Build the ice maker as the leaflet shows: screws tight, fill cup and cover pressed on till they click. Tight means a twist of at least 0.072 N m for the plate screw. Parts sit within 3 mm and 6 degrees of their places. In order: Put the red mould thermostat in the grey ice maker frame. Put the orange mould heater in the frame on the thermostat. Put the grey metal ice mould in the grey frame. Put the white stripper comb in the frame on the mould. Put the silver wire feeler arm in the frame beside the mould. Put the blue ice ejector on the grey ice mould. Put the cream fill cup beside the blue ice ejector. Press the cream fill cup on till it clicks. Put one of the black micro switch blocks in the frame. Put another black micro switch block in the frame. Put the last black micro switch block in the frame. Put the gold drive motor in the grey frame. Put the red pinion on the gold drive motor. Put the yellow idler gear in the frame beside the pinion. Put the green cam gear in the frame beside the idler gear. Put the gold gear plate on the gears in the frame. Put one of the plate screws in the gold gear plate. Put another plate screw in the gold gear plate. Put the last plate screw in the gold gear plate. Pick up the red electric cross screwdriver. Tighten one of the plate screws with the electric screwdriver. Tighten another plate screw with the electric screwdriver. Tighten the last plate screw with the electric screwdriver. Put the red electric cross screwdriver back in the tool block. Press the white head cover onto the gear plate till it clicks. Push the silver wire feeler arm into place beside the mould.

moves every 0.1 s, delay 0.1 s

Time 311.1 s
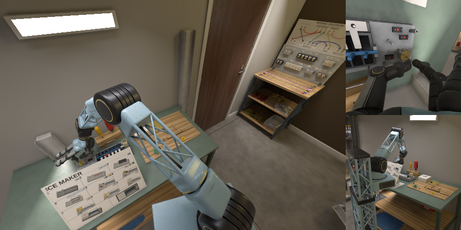C543 R348706363465591477424458450003t500508663i530625656m500534678r470627655e453571338

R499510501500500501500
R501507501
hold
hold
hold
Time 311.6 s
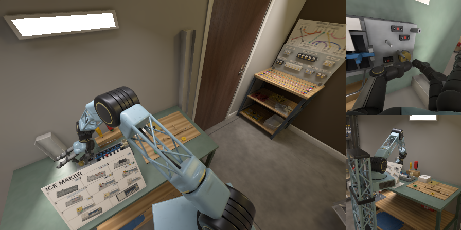C543 R347710363464590477425457450003t500508663i530625656m500534678r470627655e452573339

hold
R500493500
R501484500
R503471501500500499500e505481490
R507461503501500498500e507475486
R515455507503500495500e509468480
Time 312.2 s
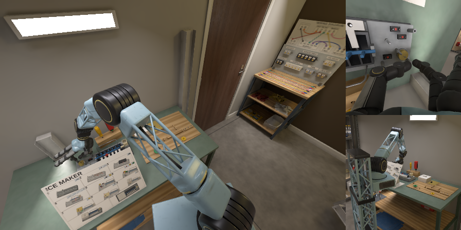C543 R348702363465591477424458450003t500508663i530625656m500534678r470627655e453570337

R527456512506500491500
R539469518509500485500
R546484521511500481500
R546497521512500481500
R541503519511500483500
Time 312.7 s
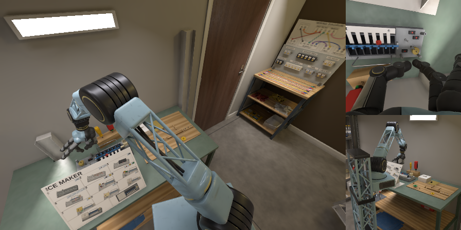C543 R367687372487599491417484446003t500508663i530625656m500534678r470627655e456554323

R532509515508500487500
R523515511505500491500e489507491
R514517507e491508495
R507514502501500498500e493507498
R502510500e496505500
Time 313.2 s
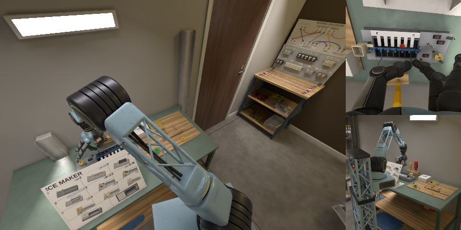C543 R378692377500600499416499445003t500508663i530625656m500534678r470627655e453555319

R500507501e497504501
R500504501e499502501
hold
hold
hold
hold
